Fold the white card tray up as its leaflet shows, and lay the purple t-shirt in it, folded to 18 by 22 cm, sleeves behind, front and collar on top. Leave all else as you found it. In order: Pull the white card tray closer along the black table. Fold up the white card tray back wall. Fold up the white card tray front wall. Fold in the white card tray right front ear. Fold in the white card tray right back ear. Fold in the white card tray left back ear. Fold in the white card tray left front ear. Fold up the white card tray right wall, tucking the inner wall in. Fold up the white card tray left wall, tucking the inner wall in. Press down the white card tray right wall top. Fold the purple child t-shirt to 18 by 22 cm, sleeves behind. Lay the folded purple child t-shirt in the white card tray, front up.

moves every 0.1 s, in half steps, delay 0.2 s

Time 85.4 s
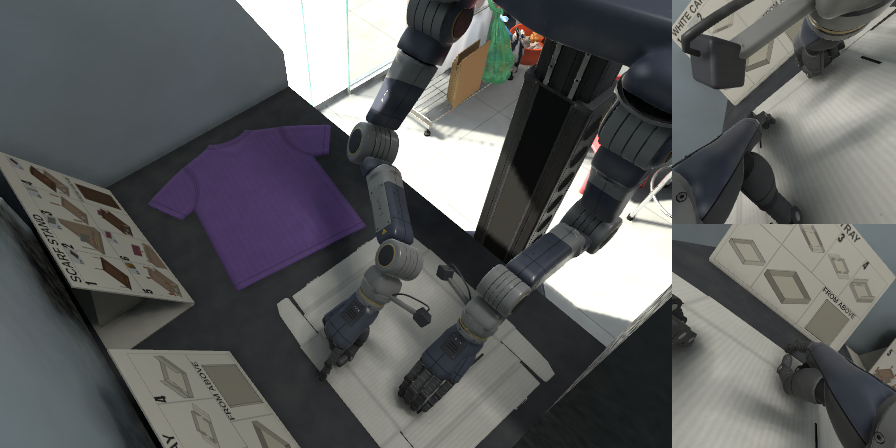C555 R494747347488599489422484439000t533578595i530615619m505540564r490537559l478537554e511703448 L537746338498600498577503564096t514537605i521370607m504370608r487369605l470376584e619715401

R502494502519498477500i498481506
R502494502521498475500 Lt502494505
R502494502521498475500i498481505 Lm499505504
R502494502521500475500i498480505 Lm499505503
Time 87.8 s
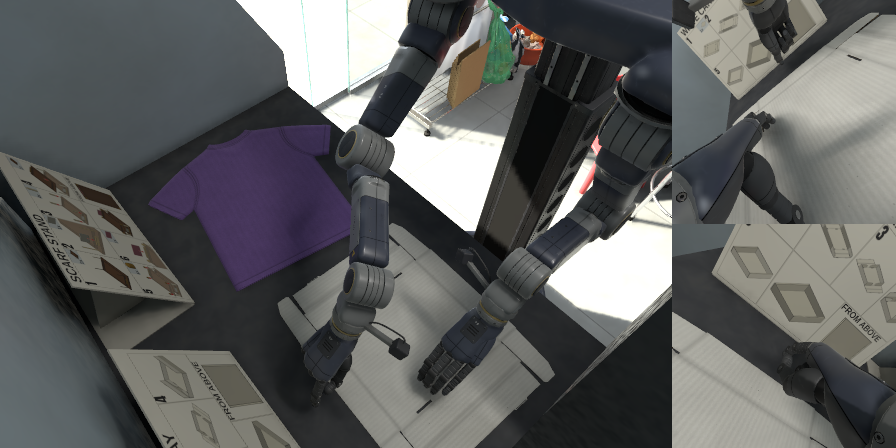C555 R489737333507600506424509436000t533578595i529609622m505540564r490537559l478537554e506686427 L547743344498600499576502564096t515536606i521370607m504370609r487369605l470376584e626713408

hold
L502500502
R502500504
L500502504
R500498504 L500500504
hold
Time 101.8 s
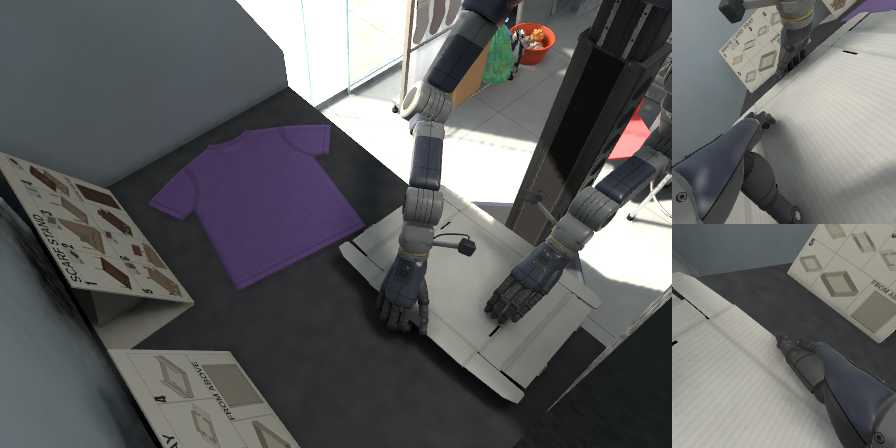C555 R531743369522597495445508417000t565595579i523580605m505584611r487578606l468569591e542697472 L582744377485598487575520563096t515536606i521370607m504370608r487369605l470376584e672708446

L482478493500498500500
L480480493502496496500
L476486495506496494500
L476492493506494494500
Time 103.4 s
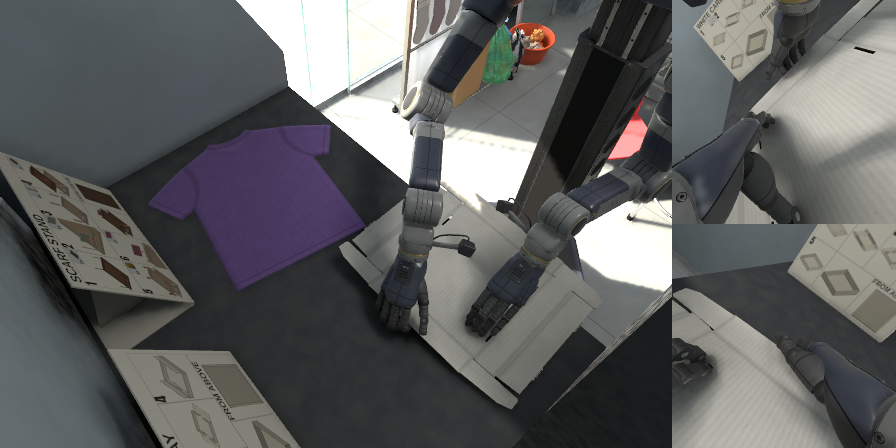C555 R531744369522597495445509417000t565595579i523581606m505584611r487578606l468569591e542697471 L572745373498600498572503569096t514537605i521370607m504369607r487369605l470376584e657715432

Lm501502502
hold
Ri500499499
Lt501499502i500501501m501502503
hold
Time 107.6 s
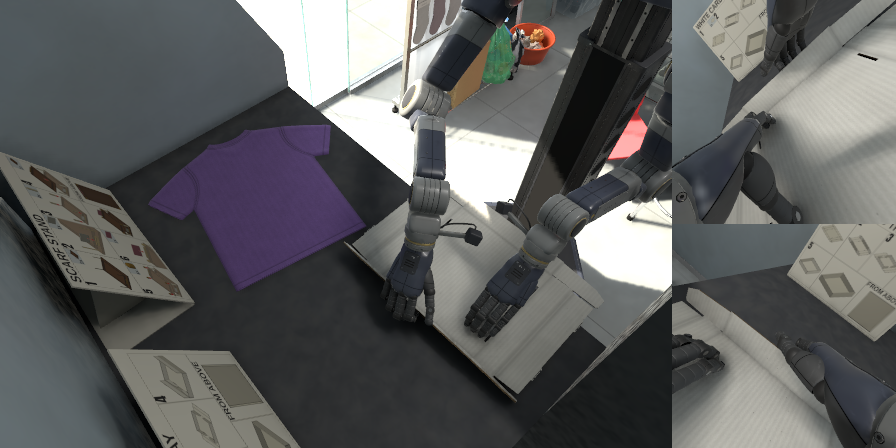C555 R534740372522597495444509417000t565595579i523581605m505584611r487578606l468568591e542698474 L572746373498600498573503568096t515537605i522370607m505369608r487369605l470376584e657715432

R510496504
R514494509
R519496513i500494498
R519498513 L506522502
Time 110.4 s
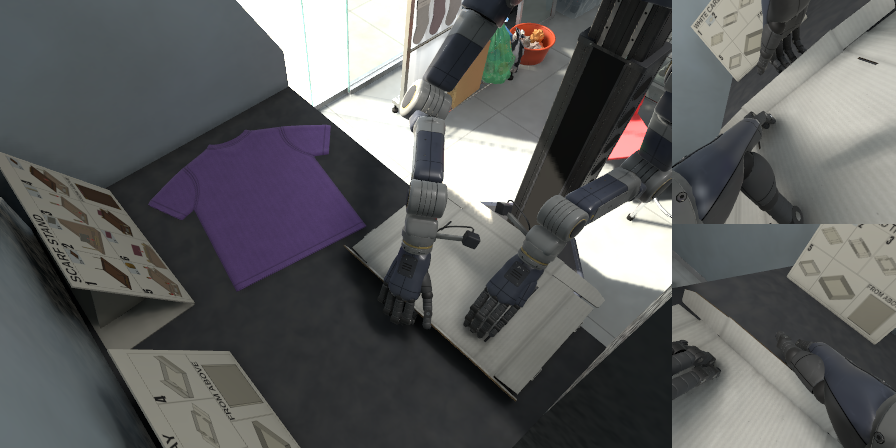C555 R532739370522597495445508417000t565595579i523578604m505584611r487578606l468568591e541697472 L572746373498600498573503568096t515537605i522370607m504370608r487369605l470376584e657715432

hold
hold
R498502498
R498504496 Lm498505503
R500502496
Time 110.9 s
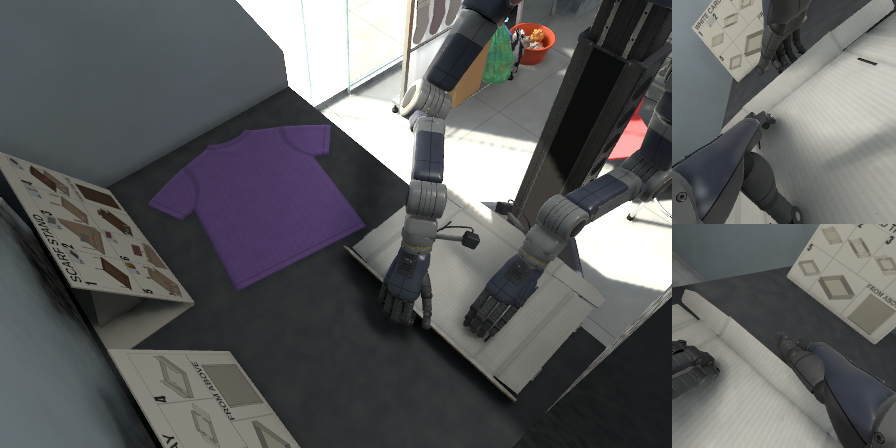C555 R532739370522597495445508417000t565595579i523580605m505584611r487578606l468568591e542697472 L572746374498600498573503568096t515537605i522370607m504370609r487369605l470376584e657715432

hold
hold
L506512504t501493507i500505504m499508506r500506505l502505506
L506502506506498496500t501486511i500512510m500513510r500513510l502511511
L506492506t501487510i500512509m500514510r500513510l502511511
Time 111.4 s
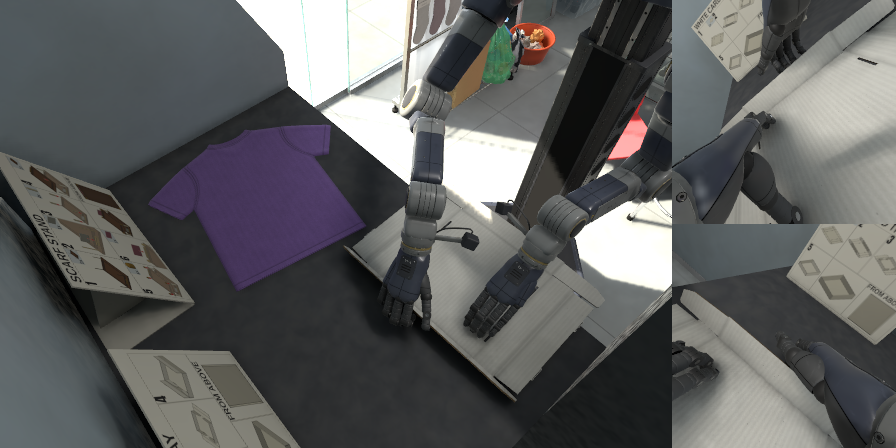C555 R532740369522597495445508417000t565595579i523580605m505584611r487578606l468568591e541697472 L572746374498600498573503568096t515537605i522371607m504369608r487369605l470376585e657715432

L506486508504500496500t500489508i500513509m500516510r500512509l501511509
L505490516t500493505i499514508m500516509r500512507l500511508
L499494518t500495503i500512507m500515508r500512505l500507505
L499498514t500496502i500506504m501514506r500506503l500504503
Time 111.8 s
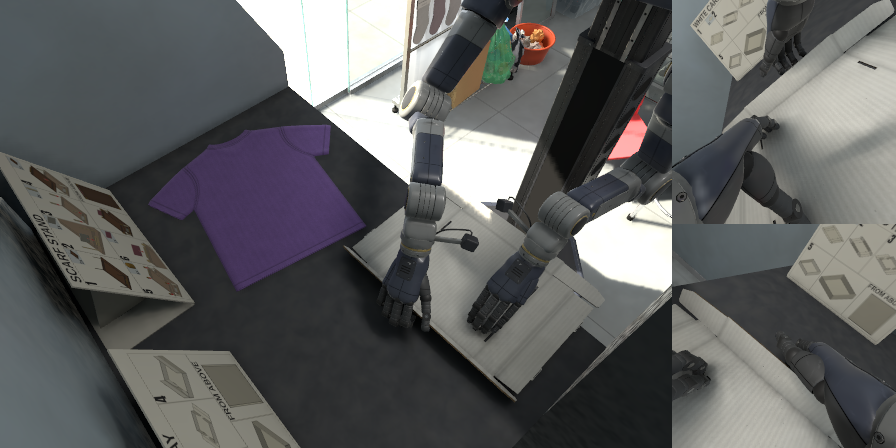C555 R531740369522597495445508417000t565595579i523580605m505584611r487578606l468568591e541697472 L573744374500600500573500568096t515525615i521383617m504378616r487383616l472388597e656715431

Lt500496503i500505503m501508504r500503501
Lt500493504m501507503
Lt500492504m501508502
hold
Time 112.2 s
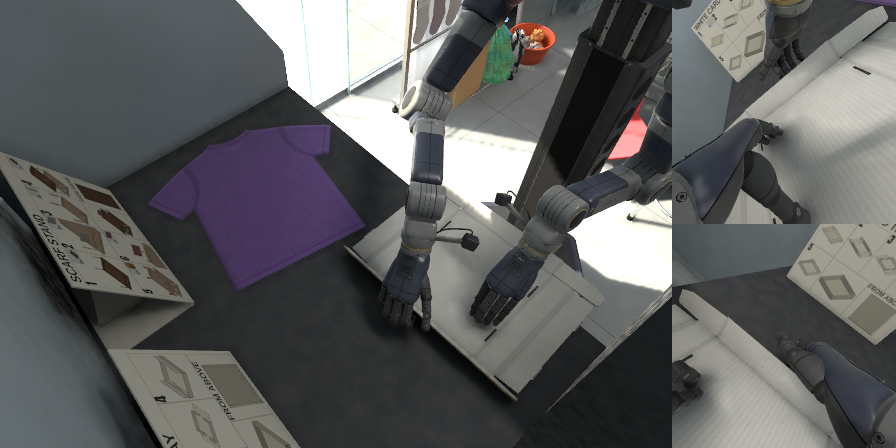C555 R532740369522597495445508417000t565595579i523580605m505584611r487578606l468568591e541697472 L572742376500600500573500569096t515519619i521393624m503388623r487394621l472396602e656715431

Lt500494502i500502501m501505501
Lt500480504i500510503m501510502
Lt501465503i499518504m501514502
Lt501465503i499518504m501517503
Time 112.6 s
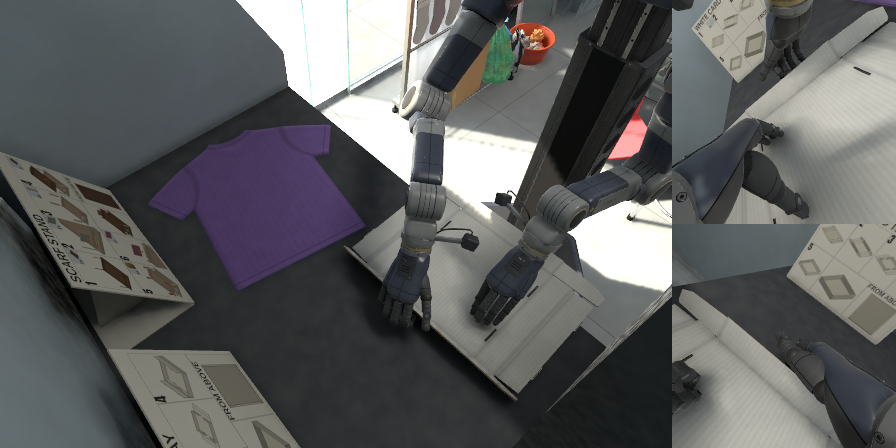C555 R532740369522597495445508417000t565595579i523580605m505584611r487578606l468568591e542697472 L572742376500600499573501569096t515512623i521395624m503389623r487395621l472396603e656715431

Lt501481502i500508501m500509501
Lt501499500i500497499m500500501
L502516502t501509499i501492498m500496500
L502520502t501512499i501491499m500495500
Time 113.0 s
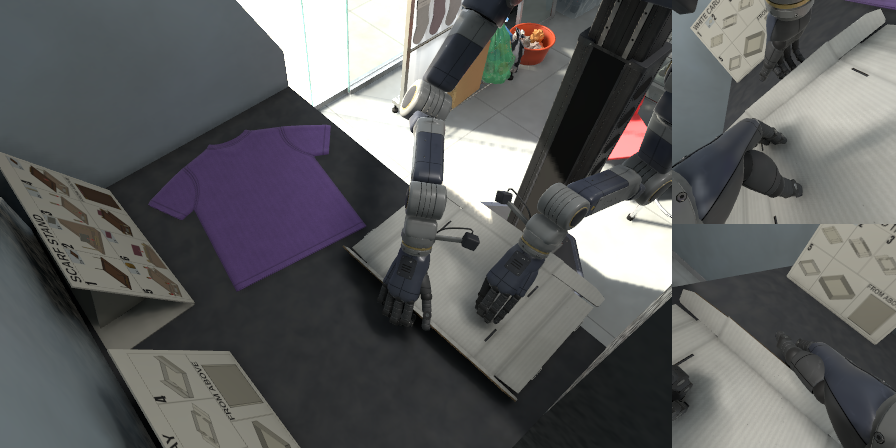C555 R532740369522597495445508417000t565595579i523580605m505584611r487578606l468568591e542697472 L572741377500600500573499568068t514489627i520410628m504403626r487395621l472396603e655715430

L502520504t501513499i501493499
L504520506t501513498m500495500
Lt500508498i500498499
Lt500507498i500498499
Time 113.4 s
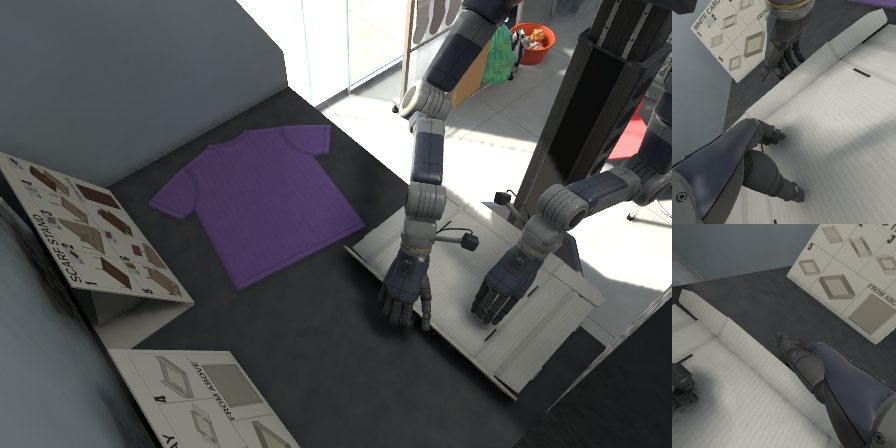C555 R532740369522597495445508417000t565595579i523580605m505584611r487578606l468568591e542697472 L572741376500600500573500568083t515499626i521400626m504402625r487395621l472396603e655715430

Lt500507498m500495500
Lt500505499i500498500
Lt500504499
L502516504m500495501
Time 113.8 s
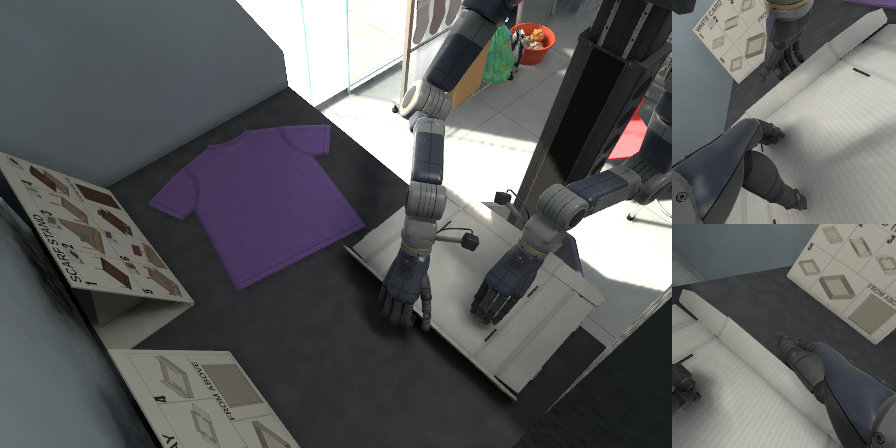C555 R532740369522597495445508417000t565595579i523580605m505584611r487578606l468568591e542697472 L572741376499600499573501568090t515505625i521398625m504401625r487395621l472396603e656715431

hold
hold
R510498512
R521496523 L502518504
R525494527
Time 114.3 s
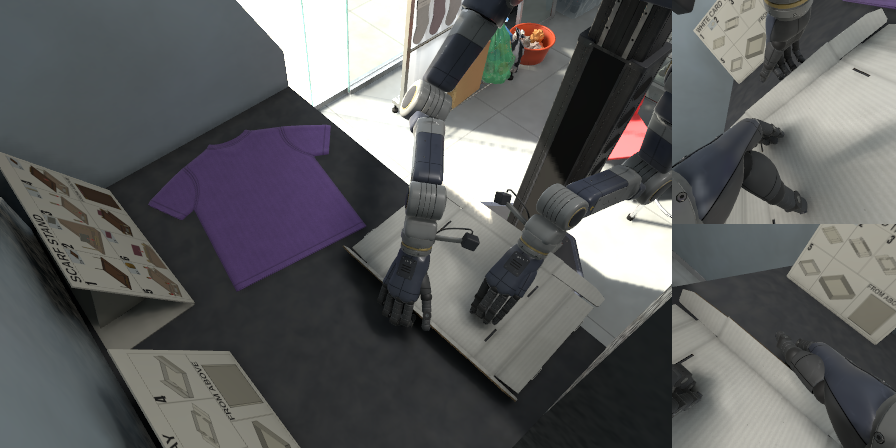C555 R532740370522597495445508417000t565595579i523580605m505584611r487578606l468568591e542697472 L572742376499600499573502569093t514508624i521397625m504401625r487395621l472396603e656715431

R525496527e503514524
R525502525l500500501 Lt501502500
R525506523
R527504525i500497499
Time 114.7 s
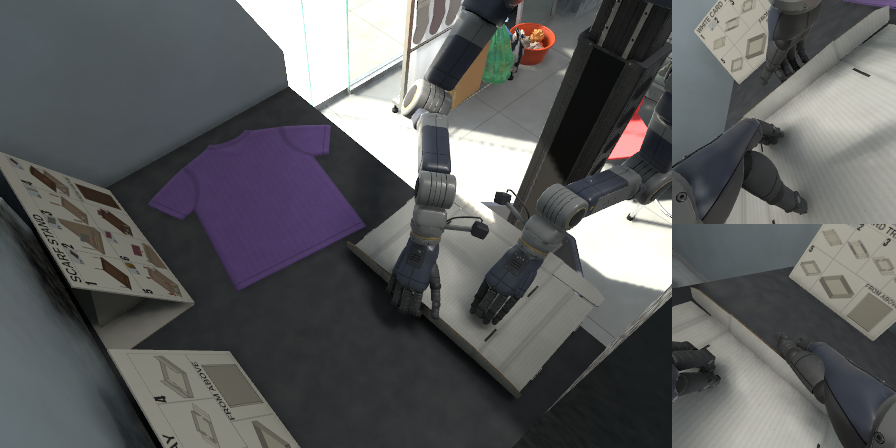C555 R537738375522597494445507417000t565595579i523583605m505584611r487578606l468568591e543700477 L571742376499600498573502569094t514508624i521397625m504402625r487395621l472396603e656715431

R529500525i500495499
R525504519i500494499
R521514515
R517518513m500496499
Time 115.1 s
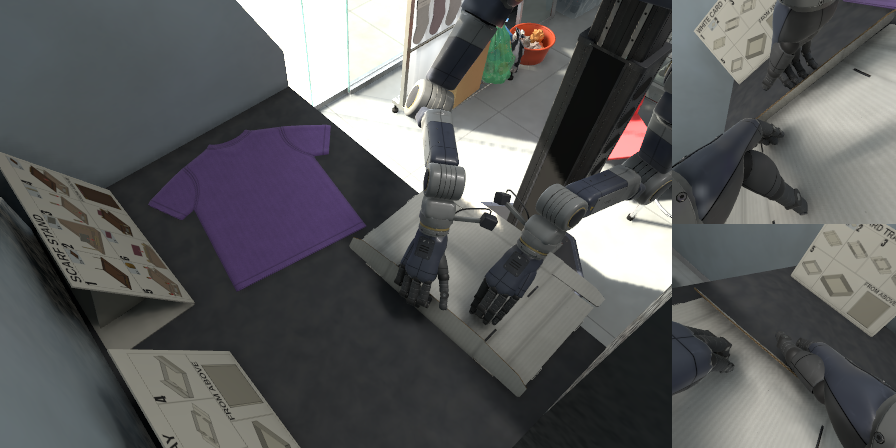C555 R541738379521598494444507417000t565595579i523582605m505587612r487580606l468568592e545704481 L571742376499600498573502569094t514508624i521397625m504402625r487395621l472396603e656715431

R516520511r500497499
R514520509m500494499r500495499
Rm500493500
Rm500492500r500494500
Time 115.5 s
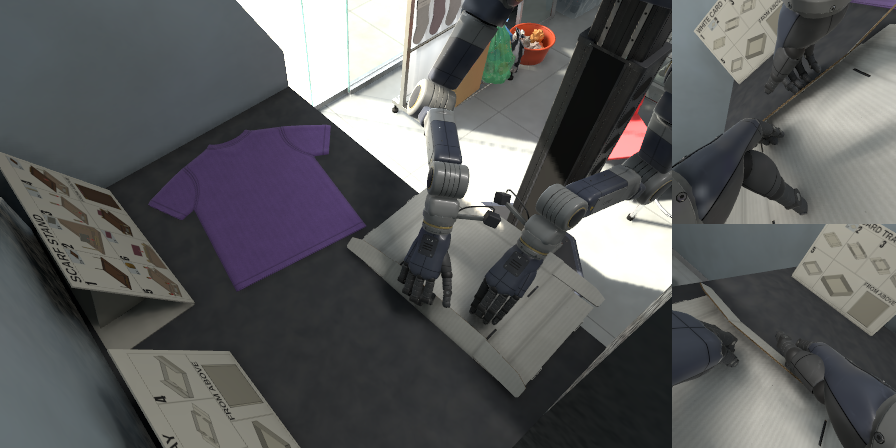C555 R543739381520598493444506417000t565595579i523580604m505588611r487582606l468568592e547705483 L571742376499600498573502569094t514508624i521397625m504402625r487395621l472396603e656715431

R514518509m500491500
Rr500493499
Ri500499501m500490500
Rm500489500r500492499
Ri500500501
R512516508m500488499r500492500
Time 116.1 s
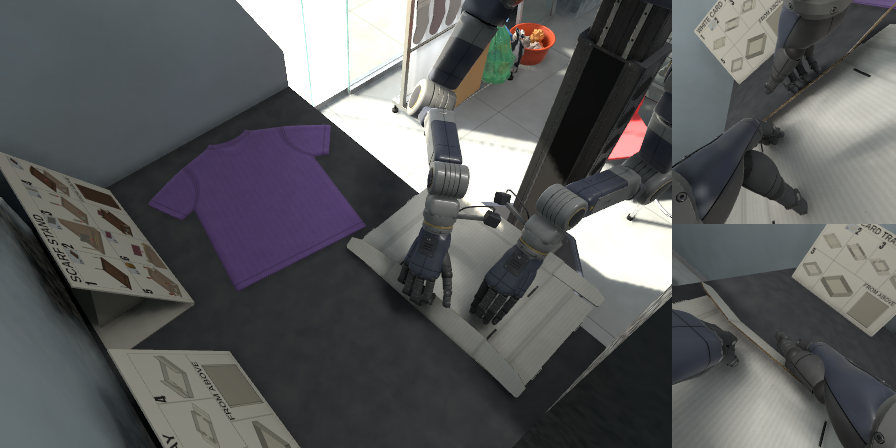C555 R543739380520598492445505417000t565595579i523579605m505588611r487580605l468568592e547705483 L571742376499600498573502569094t514508624i521397625m504402625r487395621l472396603e656715431

R506504504i500501500
R498492496m500488499
R485496483
R471502471r501498499
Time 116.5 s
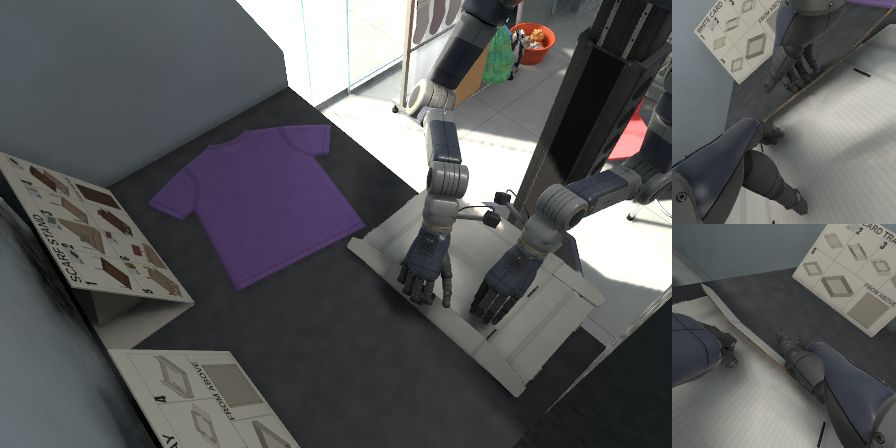C555 R542738380521598494445506417000t565595579i523580605m505583611r486576606l468568592e547705483 L571742376499600498573502569094t514508624i521397625m504402625r487395621l472396603e656715431

R465506469m500498500r500504500
R467506471r500506500
R473504473m501501500r500505501
R477502477m500506501
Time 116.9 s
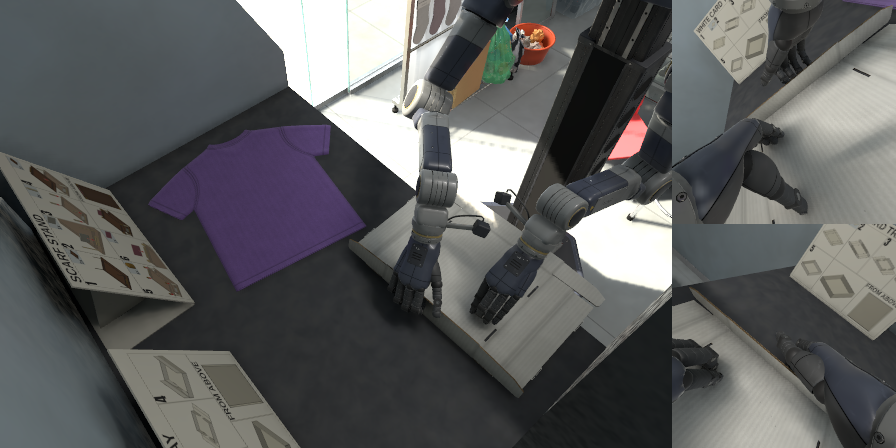C555 R536739375522597495445508417000t565595579i523580605m505576610r487575605l468568592e543701477 L571742376499600498573502569094t514508624i521397625m504402625r487395621l472396603e656715431

R485502487m500507501
Rm500506501
Rm500503500
hold
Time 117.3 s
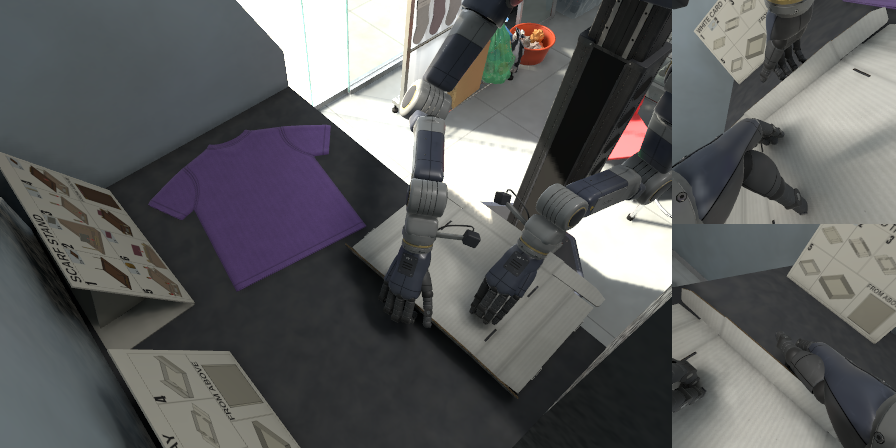C555 R532739370522597495445508417000t565595579i523580605m505582611r487578606l468568592e542698473 L571742376499600498573502569094t514508624i521397625m504402625r487395621l472396603e656715431

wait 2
R492480502500502504500
R484458503500502510500
R482448501500502510500e482482493
R484454501502502510500
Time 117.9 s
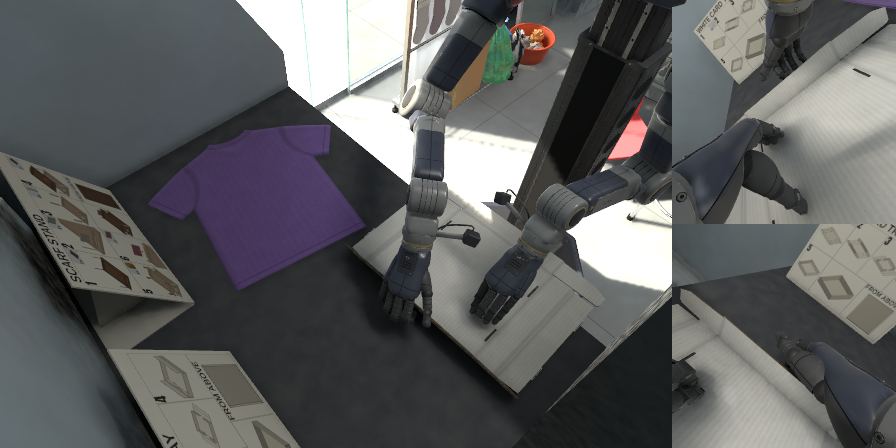C555 R531738371521598495444507417000t565595579i523580605m505584611r487578606l468568592e541697473 L571742376499600498573502569094t514508624i521397625m504402625r487395621l472396603e656715431

R490472502502502506500
hold
hold
hold
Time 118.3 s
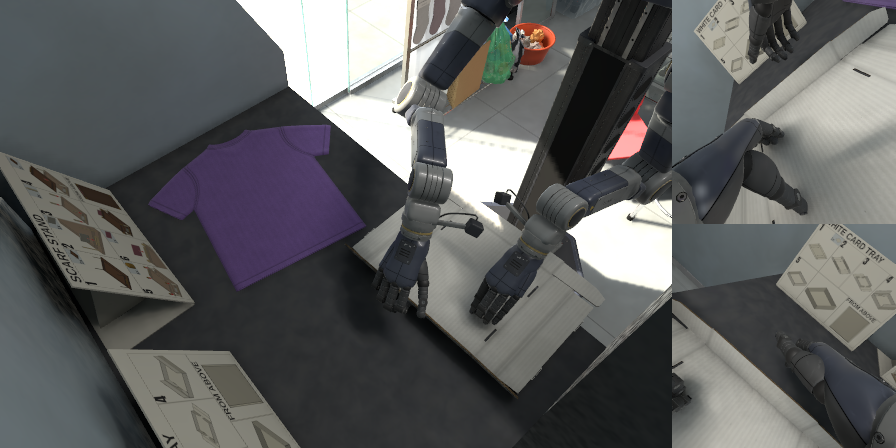C555 R528728371514599495443504418000t565595579i523580605m505584611r487578606l468568592e538694472 L571742376499600498573502569094t514508624i521397625m504402625r487395621l472396603e656715431

Rt502498502i500501502
Rt511478515i498506511m500491497r500495498l500499499
Rt505447533i495516518m500473486r501482494l502491497
Rt477421540i494518515m501465473r502468480l505479488
Rt443417527i495513507m501474472r502470468l508475477
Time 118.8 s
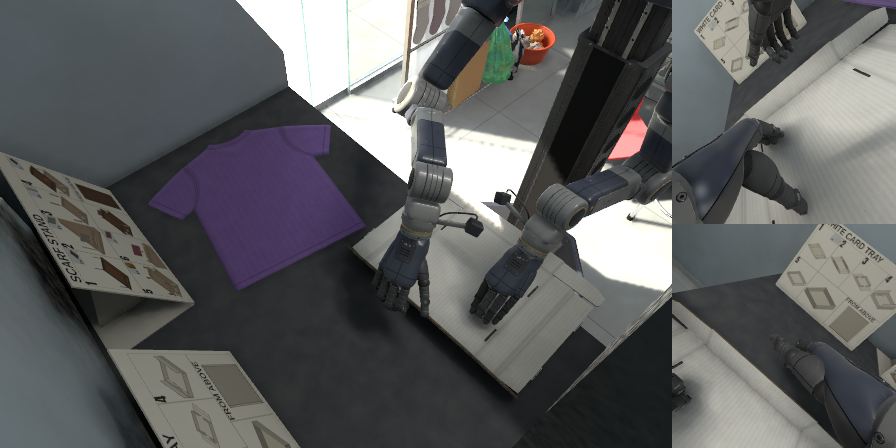C555 R528728371514599495442504418000t572582590i522585614m505577609r487575605l469567591e538694472 L571742376499600498573502569094t514508624i521397625m504402625r487395621l472396603e656715431

Rt447446511r502483472l507481475
Rt469472498i498504499l507492482
Rt489490497i499503499m500498495r501499494l504498493
Rr500499496l501500496
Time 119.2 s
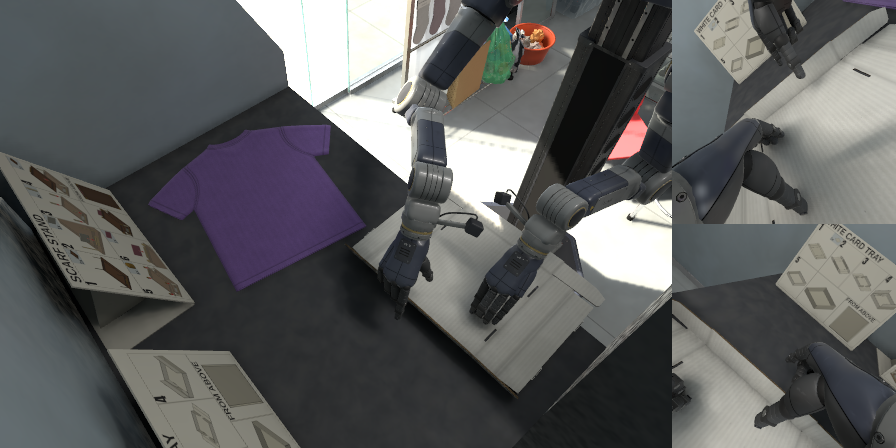C555 R528728371514599495442504418065t521494625i516603625m506546579r489541572l477539565e538694472 L571742376499600498573502569094t514508624i521397625m504402625r487395621l472396603e656715431

Rr500499497l501500498
hold
Re508506498
Re524514493
